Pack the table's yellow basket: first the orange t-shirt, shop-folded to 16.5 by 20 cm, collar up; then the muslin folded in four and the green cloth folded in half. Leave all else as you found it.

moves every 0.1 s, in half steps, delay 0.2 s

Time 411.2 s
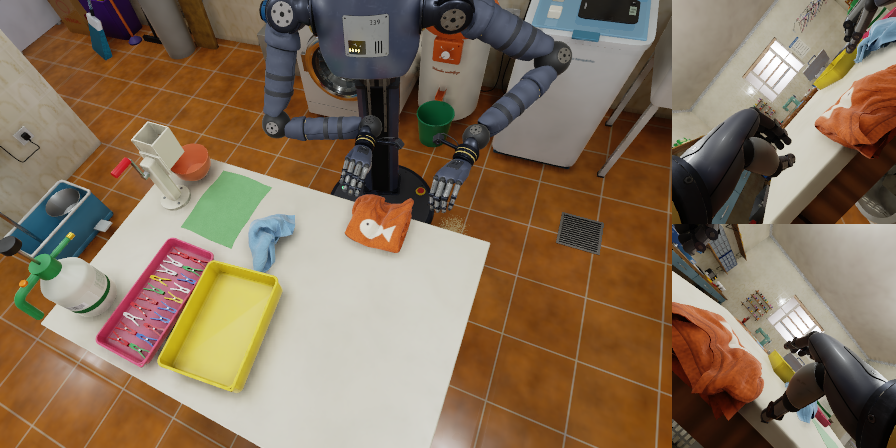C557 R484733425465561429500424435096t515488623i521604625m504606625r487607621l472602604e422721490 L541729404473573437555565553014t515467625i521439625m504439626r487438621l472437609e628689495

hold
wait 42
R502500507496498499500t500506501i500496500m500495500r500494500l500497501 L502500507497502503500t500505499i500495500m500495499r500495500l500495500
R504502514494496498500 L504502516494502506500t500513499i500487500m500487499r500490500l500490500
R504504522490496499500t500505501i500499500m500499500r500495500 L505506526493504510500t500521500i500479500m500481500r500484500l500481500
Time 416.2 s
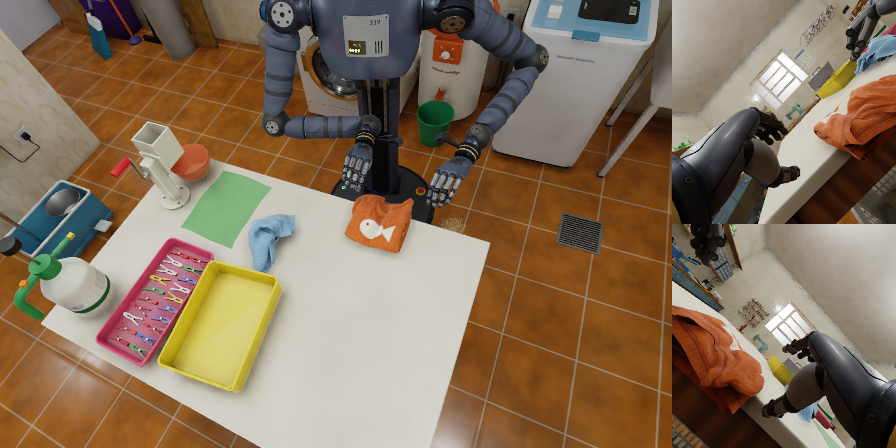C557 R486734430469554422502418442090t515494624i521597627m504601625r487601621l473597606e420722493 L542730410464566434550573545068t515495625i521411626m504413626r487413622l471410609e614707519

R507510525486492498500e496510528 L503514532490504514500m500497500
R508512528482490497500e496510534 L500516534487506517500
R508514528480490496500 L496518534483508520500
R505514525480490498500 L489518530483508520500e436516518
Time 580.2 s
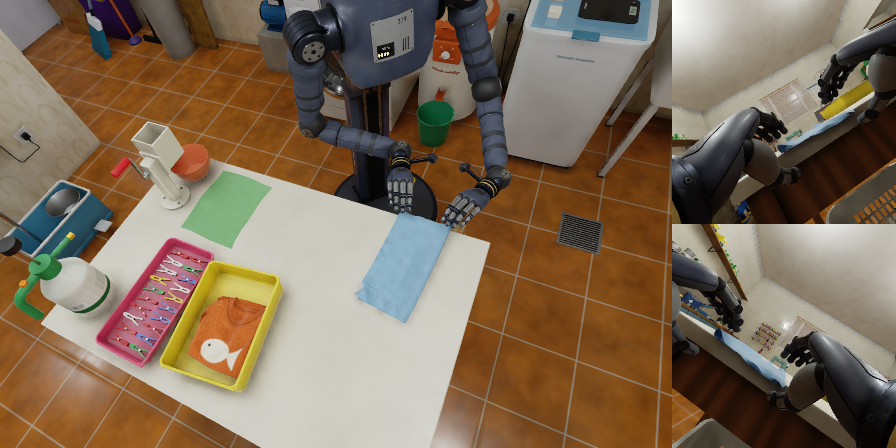C557 R521746412492548413496412452057t515511624i521583625m504583625r487583622l473585609e451731495 L550748400437547438533588534058t515489624i521417625m504417626r488416621l472415609e592724509

R501502498 L501500498
hold
hold
R499506498 L497504497
R495514494 L496510493
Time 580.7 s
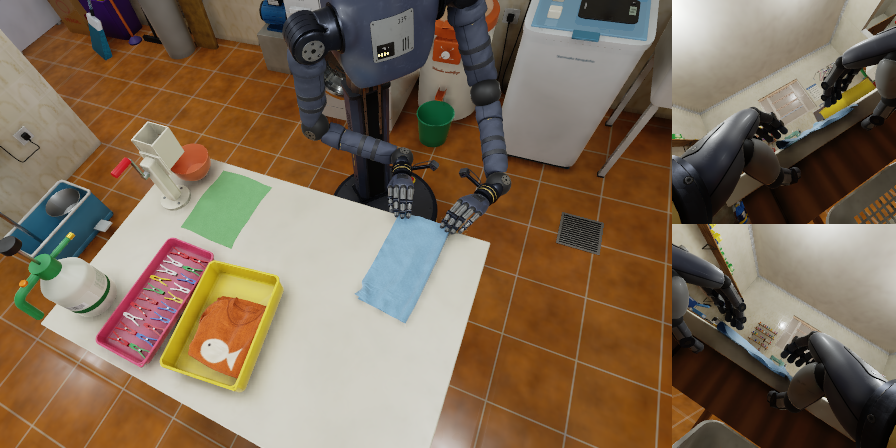C557 R521748411491547412495412453057t515511624i521583625m504583625r487583622l473585609e452731494 L549748398436547439533588533058t515489624i521417625m504417626r488416621l472415609e592724507

R496516493 L497512491
R496514493 L498514493
R499512496 L497512495
R499510498 L499510498
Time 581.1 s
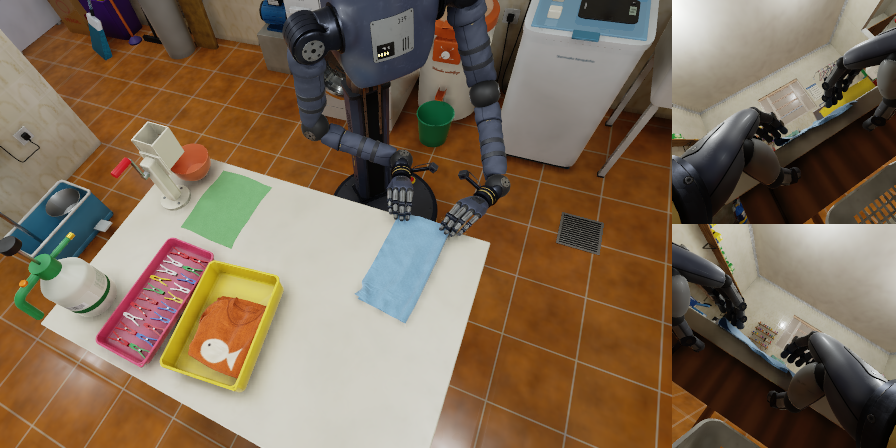C557 R520751409491547412496412453057t515511624i521583625m504583625r487583622l473585609e452731493 L549750396436547439533588533058t515489624i521417625m504417626r488416621l472415609e590724505

R500508500 L500508500
R500506500 L500506500
hold
R501502502 L500500500
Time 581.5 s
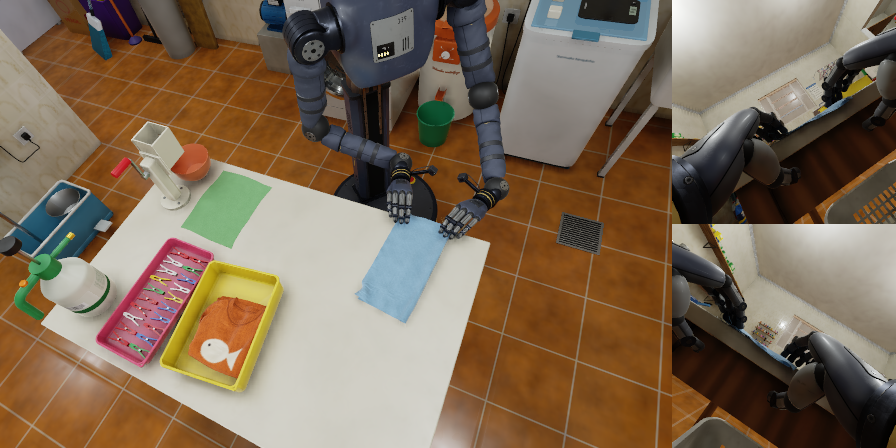C557 R520753409491547412496412453057t515511624i521583625m504583625r487583622l473585609e453731492 L549753396436547439533588533058t515489624i521417625m504417626r488416621l472415609e589724504

R503502505 L503500505
R504500507 L503500509
R503500509i501499501 L505500510
R503500511 L505500510
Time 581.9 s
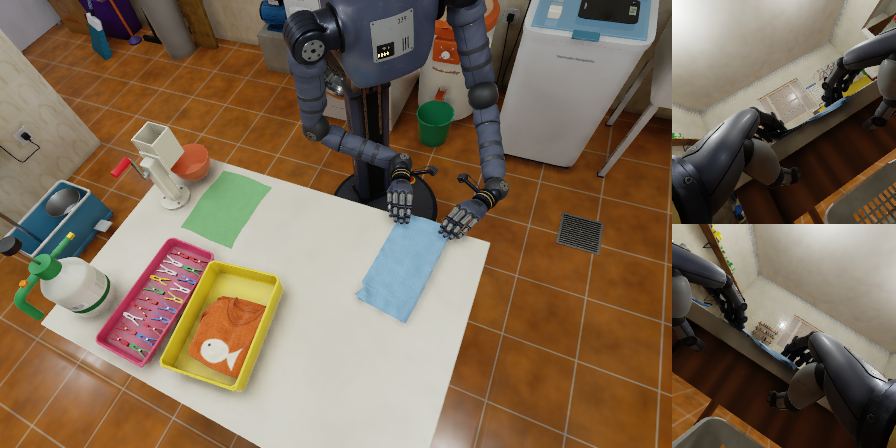C557 R520753409491547412495412453058t515511624i521584625m504584625r487583622l473585609e453731493 L549753397437547439533588533058t515489624i521417625m504417626r488416621l472415609e590724505

R503500511m500498500 L503500509
R503500509i500498500 L503500509
hold
R501500502m500498500 L501500502
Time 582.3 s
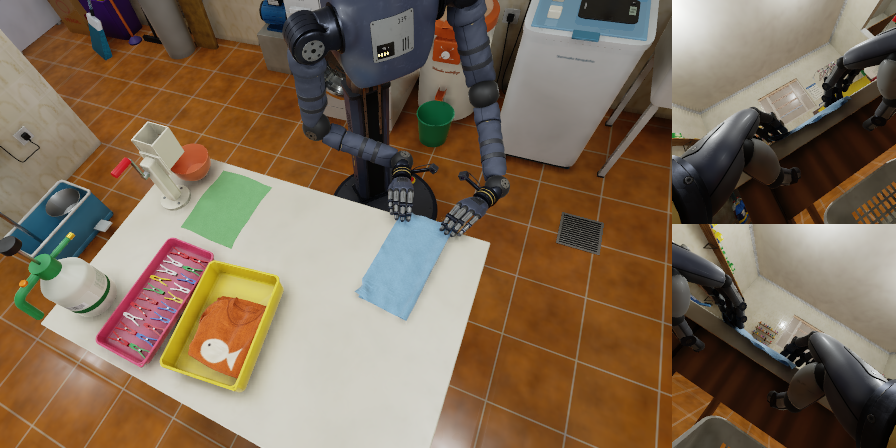C557 R521753412491547412495412453058t515511624i522584626m504584625r487583622l473585609e453731494 L550753399437547439533588533058t515489624i521417625m504417626r488416621l472415609e590724507

Rm500498500
hold
hold
R502500501496500499500t500505500i500495500m500494500r500495500l500494500 L500498500498500501500t500494500i500505500m500505500r500505500l500504500
R504498501494502498500m500495500 L500496500496500505500
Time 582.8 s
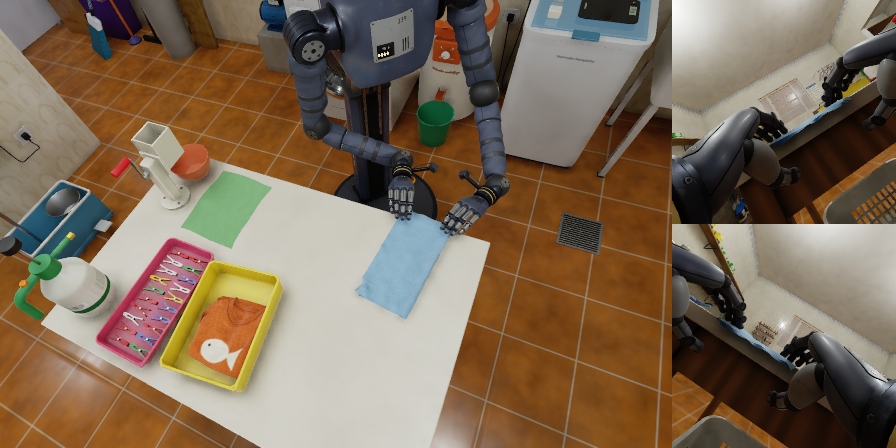C557 R521753412491547412496412453057t515511624i521583626m504584625r487583622l473585609e453731494 L550753399437547439533588533058t515489624i521417625m504417626r488416621l472415609e591724507

R504494501490502499500t500505500m500495500r500495500l500494500 L499494502493500508500i500505500m500505500r500505500l500504500
R504492501486502498500t500504500i500495499m500495499r500495500l500494500 L499490502492500512500t500496500i500505500m500506500r500505500l500503500
R504488499484502497500t500504500i500495499m500494499r500495500l500494500 L499488502492498514500t500496500i500505500m500506500r500505500l500504500
R506486500482502499500t500504500i500495500m500495500r500495500l500494500 L499488502489500515500t500496500i500505500m500506500r500505500
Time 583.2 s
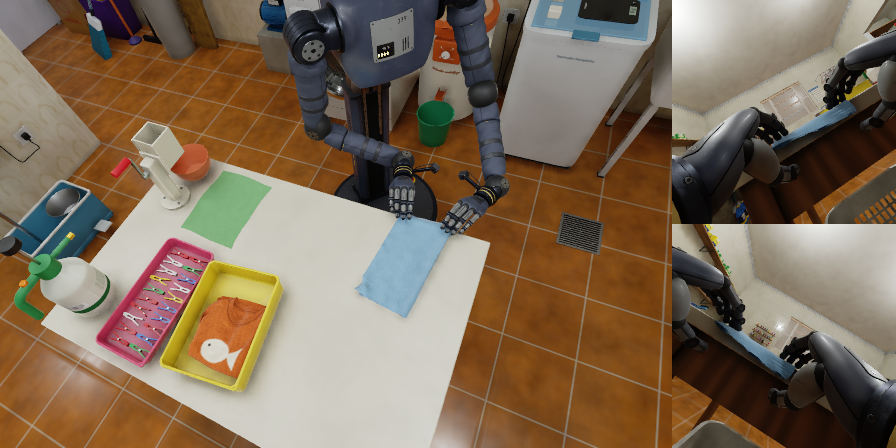C557 R522752412491542410495409459048t515516624i521579626m504579626r487578622l473579609e455731493 L550752399434542437529591530047t515484624i521422625m504422626r488422621l473419610e588725506

R506486502480502498500t500504500i500496500m500496500r500495500l500494500 L499488502488500517500t500496500i500505500m500506500r500505500l500504500
R506488502480502498500t500504500i500496500m500496500r500495500l500495500 L500488500489500515500t500496500i500505500m500506500r500505500l500504500
R504488499482502499500t499504500i500495500m500495500r500495500l500495500 L499488502490500514500t500496500i500505500m500506500r500505500l500504500
R504490501484502497500t499504500r500495500l500495500 L499488502492500514500t500496500i500505500m500506500r500505500l500504500
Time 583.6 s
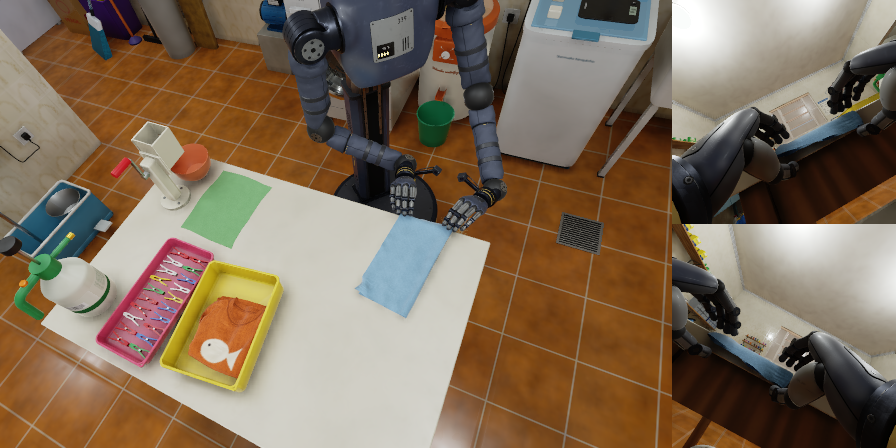C557 R523749412490529405492404472038t516520624i521573625m504573625r487572622l473571609e458732490 L550748400430529434518596523035t515479625i521429625m504430626r488428621l473424610e585725504

R504492501488500498500t500504500i500496500m500496500r500495500l500495500 L498492501493500510500t500495500i500505500m500506500r500505500l500504500
R502494501492500500500t500504500i500496500m500495500r500495500l500495500 L500496500496500507500t500495500i500505500m500506500r500505500l500504500
Rt500504500i500496500r500495500l500495500 L500498500t500495500i500505500m500506500r500505500l500505500
Rt500504500i500496500m500496500r500495500l500496500 Lt500495500i500505500m500506500r500505500l500505500
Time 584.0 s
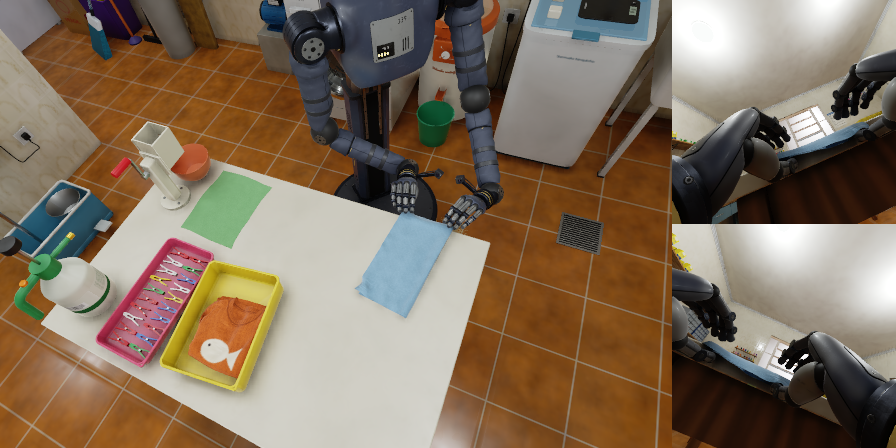C557 R524746412489519402491402482028t515525624i521568625m504568625r487565622l472565609e460732488 L550746400429519433510598517023t515474625i521435625m504437626r488434621l473429610e582725502

R500500500t500504500i500495500m500495500r500495500l500495500 Lt500495500i500505500m500506500r500505500l500505500
Rt500505500i500495500r500495500l500495500 Lt500495500i500505500m500506500r500505500l500506500
Rt500505500i500495500m500495500r500495500l500495500 Lt500495500i500505500m500506499r500505500l500506500
Rt500505500i500495500m500495500r500495500l500495500 Lt500495500i500506500m500506499r500505500l500506500
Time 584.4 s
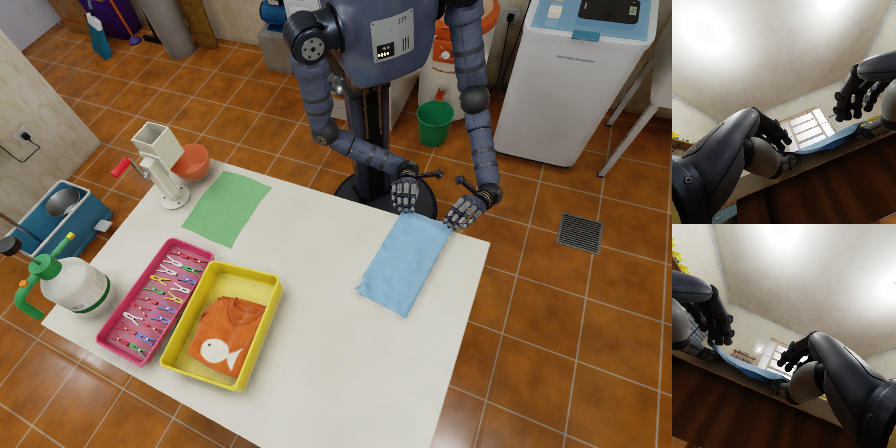C557 R524746412489518402491402483018t515529624i521562625m504562625r487559622l472559609e460732487 L550746400428518433508598517011t515468625i521441626m504445626r488440622l473435610e582725502

Rt500505500i500495500m500495500r500494500l500495500 Lt500495500i500506500m500506500r500505500l500506500
Rt500505500i500495500m500495500r500494500l500495500 Lt500494500i500506500r500505500l500506500
Rt500505500i500495500m500495500r500494500l501495500 Lt499494500i500507499r500505500l500506500
Rt500505500i500495500m500495500r500495500 Lt500492499r500505500l500506500
